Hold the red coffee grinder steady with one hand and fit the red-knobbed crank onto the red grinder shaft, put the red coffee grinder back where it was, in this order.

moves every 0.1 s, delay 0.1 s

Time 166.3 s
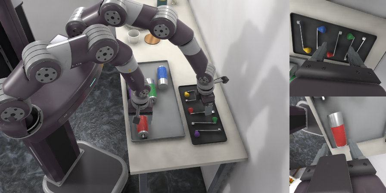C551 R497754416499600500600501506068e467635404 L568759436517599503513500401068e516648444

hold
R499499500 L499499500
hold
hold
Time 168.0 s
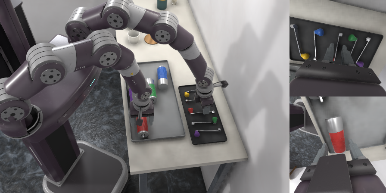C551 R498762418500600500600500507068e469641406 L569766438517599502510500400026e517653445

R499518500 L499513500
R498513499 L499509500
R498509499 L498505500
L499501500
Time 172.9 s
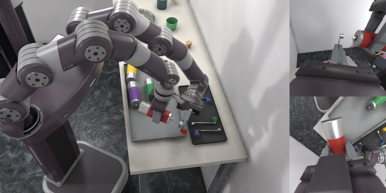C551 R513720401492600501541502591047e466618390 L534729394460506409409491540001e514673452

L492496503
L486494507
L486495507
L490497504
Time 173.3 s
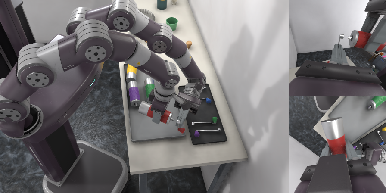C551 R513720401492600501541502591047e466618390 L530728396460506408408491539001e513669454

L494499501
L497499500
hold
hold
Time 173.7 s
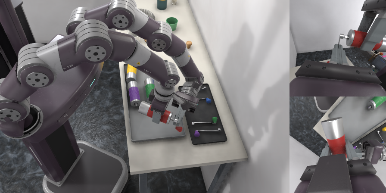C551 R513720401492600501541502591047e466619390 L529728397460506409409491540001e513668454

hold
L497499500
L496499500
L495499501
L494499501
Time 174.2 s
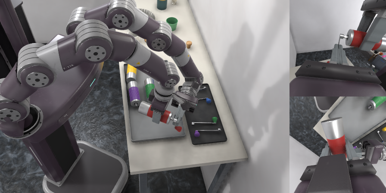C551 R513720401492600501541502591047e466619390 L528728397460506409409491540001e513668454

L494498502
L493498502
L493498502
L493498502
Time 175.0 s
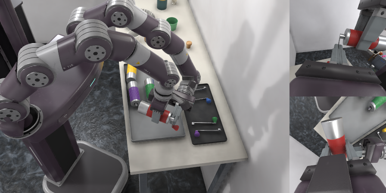C551 R512720401491600502540502592047e466618390 L526728398460506409409490539001e512666455

L499499499
hold
hold
L498499500500500499516
hold
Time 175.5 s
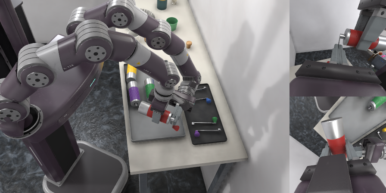C551 R513720401491600501540502591047e466619390 L526728398460506409409491540001e512667454

hold
hold
L500498501
L504497511
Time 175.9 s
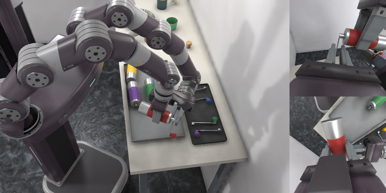C551 R513720401491600501541502591047e466619390 L526728398460506409409491540017e512666455

L507494523
R499498500 L509486533502499499500
R499498501500501500500 L509478538504498498500
R500498504500506499500 L508471541505497498500
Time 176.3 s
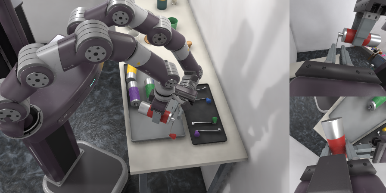C551 R513720401491600502541502591047e466619390 L530724408461508408408491538017e513662463

R502499509499513499500 L506468541505497498500
R505499514499520498500 L506467541506497498500
R507499518499525498500 L507467541506497497500
R509499518499527498500 L507467541505497497500
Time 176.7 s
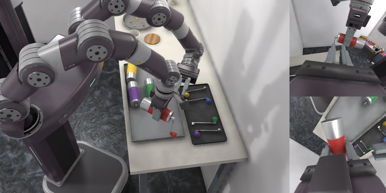C551 R515721406493600502560502580047e466620392 L534711426466517407406492533017e509647473

R509500518499527498500 L506468540505498498500
R510502517499527498500 L505472535505498498500
R510504517499527498500 L504477527505498498500
R511507516499527498500 L501487515503498499500
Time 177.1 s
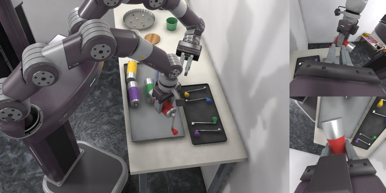C551 R520722414497600502589502546047e468625397 L537699443472526408404493528017e505638480

R512512515499526498500 L499494505
R511525513499524498500
R508535510499520498500
R501538506499513498500
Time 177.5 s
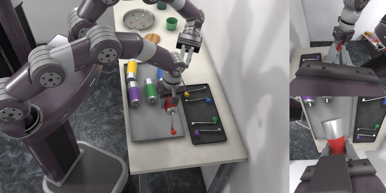C551 R525730420499600501599501516047e472636401 L537698444472526408404493527017e505637481

R493534501
R482524498500501499500
R473513496
R468506496
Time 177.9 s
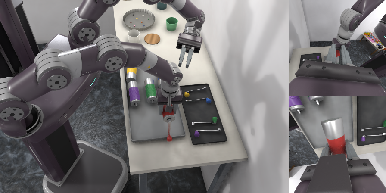C551 R520743420501600500600499508047e472639402 L537698444472526408404493527017e505637481

R466509496
R469514496
R471518496
R475523496
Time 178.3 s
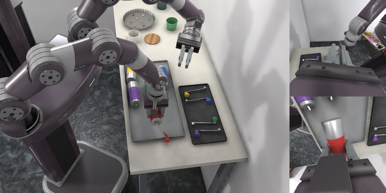C551 R507749419501600500600499508047e469636404 L537698444472526408404493527017e505637481

R479526497
R482524498
R485523498
R488521499
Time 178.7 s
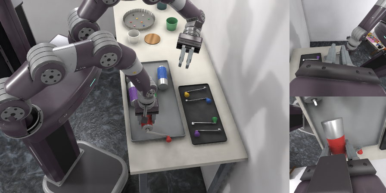C551 R501759419500600500600500508047e469642405 L537698444472526408404493527017e505637481

R491519499
R495514499
R497509499
hold
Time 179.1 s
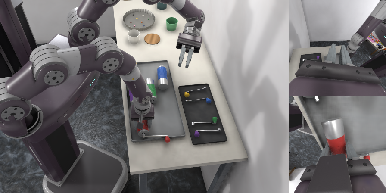C551 R498767419500600500600500508047e470647406 L537698444472526408404493527017e505637481

R499500500
hold
hold
hold
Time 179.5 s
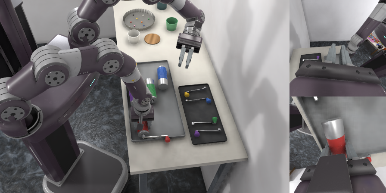C551 R498767419500600500600500508047e470648406 L537698444472526408404493527017e505637481

R499500499500500500521
hold
hold
hold
R498497500
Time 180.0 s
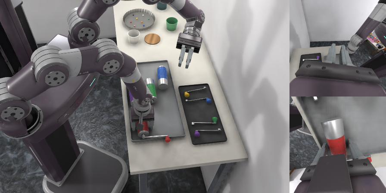C551 R498768418500600500600500508068e470648406 L537698444472526408404493527017e505637481

R498489500
R499479500
R499469499
R499463499
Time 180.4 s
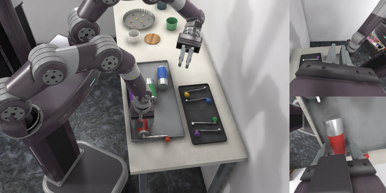C551 R498760419500600500600499508068e468641405 L537698444472526408404493527017e505637481

R499459500
R499459500
R499464500
R499472500
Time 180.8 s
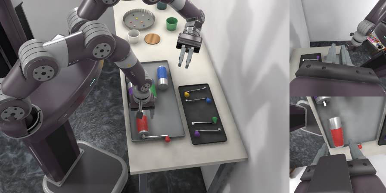C551 R498744419501600501600499508068e464628404 L537698444472526408404493527017e505637481

R498484500
hold
R499499499
hold
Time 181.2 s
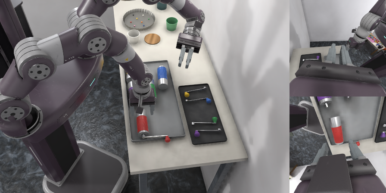C551 R498740419500600500600500508068e463625403 L537698444472526408404493527017e505637481

hold
hold
hold
hold
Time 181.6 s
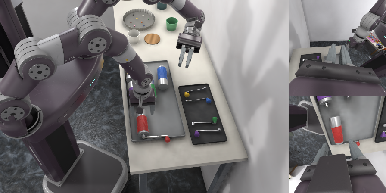C551 R498740419500600500600500508068e463625403 L537698444472526408404493527017e505637481

hold
hold
hold
hold
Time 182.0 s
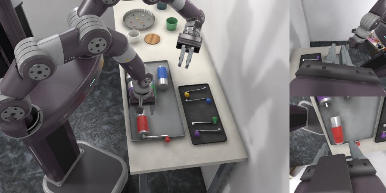C551 R498740419500600500600500508068e463625403 L537698444472526408404493527017e505637481

done
